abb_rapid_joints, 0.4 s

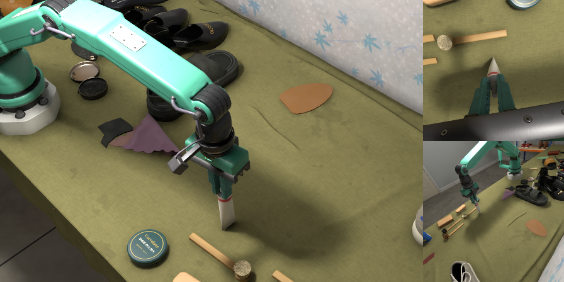R joints -10 54 51 75 -90, 619 109 121, 1 0 -100, -99 -17 -1, 13. Camera 1246 -366 1065, -56 42 -72, 67 74 -9
MoveAbsJ [-10.0,53.6,50.9,75.1,-89.6], vmax, fine, tool0;
g_MoveTo 12.5;

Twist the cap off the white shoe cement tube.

MoveAbsJ [-10.1,54.7,49.4,75.7,-144.3], vmax, fine, tool0;
g_MoveTo 0.1;
